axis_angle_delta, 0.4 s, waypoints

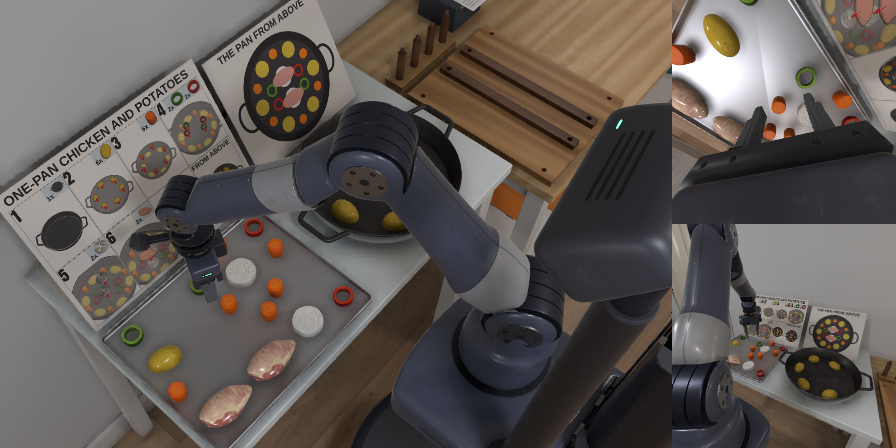R 512 242 955, 0 0 -100, 91 -42 0, 56. Base. Camera -67 578 2072, 36 -43 -83, -75 -66 1

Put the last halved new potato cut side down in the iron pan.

position: -1.7 12.2 -2.0; rotation: 0.03 0.01 1.00 11.4
base: 0.0 0.0 0.0
